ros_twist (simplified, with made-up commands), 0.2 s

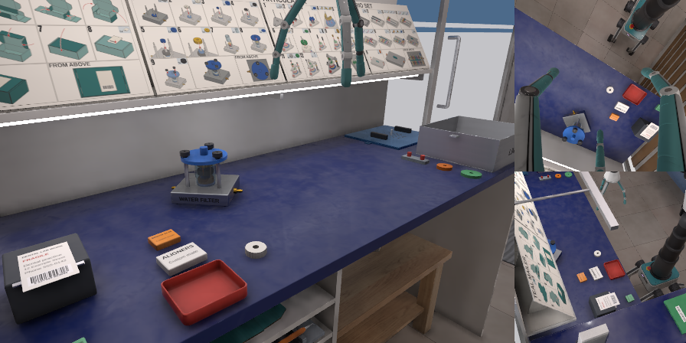R 568 -135 355, 0 0 -100, 0 100 0, 175, tips 0 -96 200, 83 48 200, -83 48 200. Base. Camera 137 342 408, 75 -56 -35, -60 -80 -2

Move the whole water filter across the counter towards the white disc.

twist: {linear: {x: -0.001, y: -0.004, z: 0.000}, angular: {x: 0.00, y: 0.00, z: 0.00}}
gripper: {position: 0.175}
thumb: {thumb_x: 0.000, thumb_y: 0.000, thumb_z: 0.000}
index: {index_x: 0.000, index_y: 0.000, index_z: 0.000}
middle: {middle_x: 0.000, middle_y: 0.000, middle_z: 0.000}
cmd_vel: {linear: {x: 0.282, y: 0.103}, angular: {z: 0.01}}
